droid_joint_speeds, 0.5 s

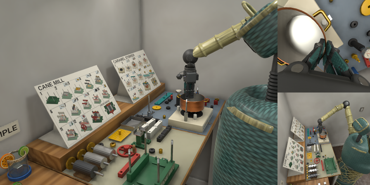R joints 153 33 24 115 -46 -60 156, 646 -247 134, -1 0 -100, 89 -46 -1, 7. Torso joints 511. Base. Camera -284 712 632, 79 -51 -34, -55 -83 -3

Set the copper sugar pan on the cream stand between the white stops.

[-0.02, -0.01, -0.03, 0.01, -0.01, 0.05, 0.02, 1.00, 0.000, 0.000, 0.000, 0.000]
